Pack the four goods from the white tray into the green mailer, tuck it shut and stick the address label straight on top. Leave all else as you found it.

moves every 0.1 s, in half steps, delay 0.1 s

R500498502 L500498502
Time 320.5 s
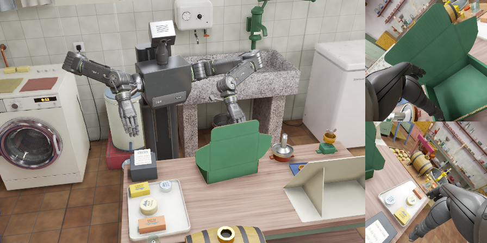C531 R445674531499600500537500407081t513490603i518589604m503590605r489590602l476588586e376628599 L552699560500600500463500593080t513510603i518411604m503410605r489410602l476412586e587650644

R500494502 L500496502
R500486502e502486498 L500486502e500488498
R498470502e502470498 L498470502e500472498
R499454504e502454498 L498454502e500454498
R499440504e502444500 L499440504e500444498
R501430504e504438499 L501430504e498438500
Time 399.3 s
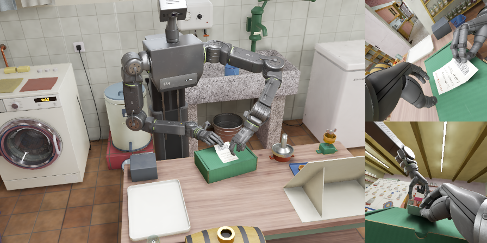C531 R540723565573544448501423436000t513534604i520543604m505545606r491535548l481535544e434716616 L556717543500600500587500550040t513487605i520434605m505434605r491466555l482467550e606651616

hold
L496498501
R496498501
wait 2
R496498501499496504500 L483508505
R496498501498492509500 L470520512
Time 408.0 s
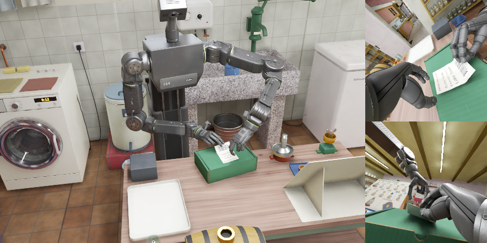C531 R540723565573544448501423436000t513535604i520544605m505544605r492535547l482535542e434716616 L556717543500600500587500550040t513487604i520434605m505434605r491466555l482467550e605652617

hold
hold
hold
hold
R496498503
hold
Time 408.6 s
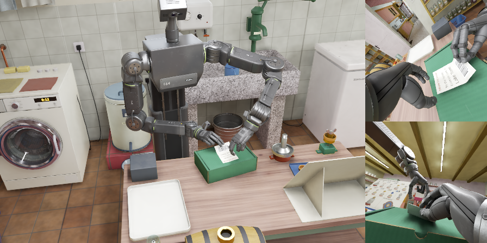C531 R540723565573544448501423436000t513535604i520544605m505544605r492535547l482535542e434716616 L556717543500600500587500550040t513487604i520434605m505434605r491466555l482467550e605652617

hold
hold
R498498500497494507500
R498498500494490513500
R498498500493488518500
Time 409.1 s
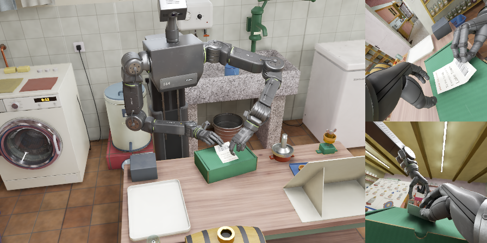C531 R540723565573545449503423437000t513535604i520544605m505544605r492535547l482535542e433716616 L556717543500600500587500550040t513487604i520434605m505434605r491466555l482467550e605652617

R498498500493488518500
R498498500494492513500
hold
hold
hold
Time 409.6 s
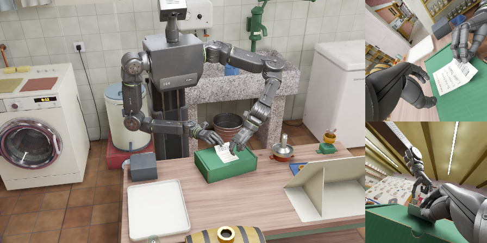C531 R539723565572550451514421440000t513535604i520544605m505544605r492535547l482535542e431715615 L556717543500600500587500550040t513487604i520434605m505434605r491466555l482467550e605652617

hold
hold
R498498502499498504500 L485508505
R498496502498496509500 L471520510e497500493
L458532514
L454538517
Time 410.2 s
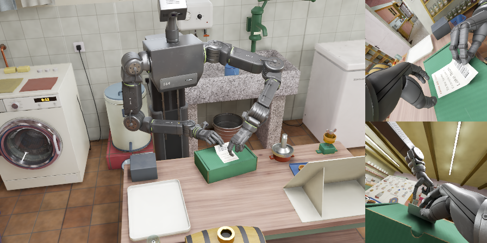C531 R540723565571552452517421441000t513535604i520544605m505544605r492535547l482535542e431715616 L554719543500600500587500550040t513487604i520434605m505434605r491466555l482467550e605652616

L462538513
L473536509
R498500500 L485530507
L493526505
L496522503
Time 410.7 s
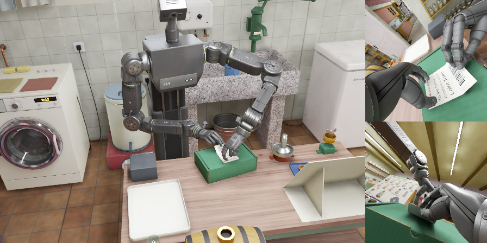C531 R539723565570552452518421441000t513535604i520544605m505544605r492535547l482535542e431716616 L548727545500600501587499550040t513487604i520434605m505434605r491466555l482467550e603655614

L496520501
hold
hold
L500516502i500500501
Lt500499501m500498502
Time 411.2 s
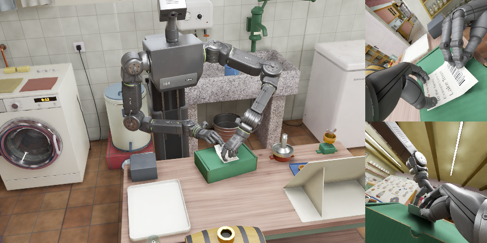C531 R539723565570552452518421441000t513535604i520544605m505544605r492535547l482535542e431716616 L548727545500600500587500550040t513488604i520435605m505436604r491466555l482467550e603656614

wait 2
Lm500497502
hold
Rt500504499i499498499m500498499
Rt501500500i500499500m500499500 Lt500499500m500496502
Rt500499500i500501500m500501500 Li499499500
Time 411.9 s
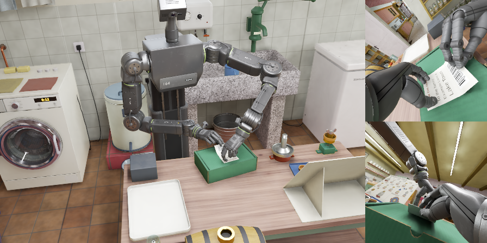C531 R539723565570552452518421441000t513534604i520544605m505544605r492535547l482535542e431716616 L548727545500600500587500550039t513487605i520435605m505436605r491466555l482467550e603656614

Rt500498500i500502500m500502500
Rt500498500i500503500m500503500
Rt500497500i500504500m500503500 Lm500495502
Rt500491500i500508500m500508500r500499503l500498502
Rt500490500l500498504
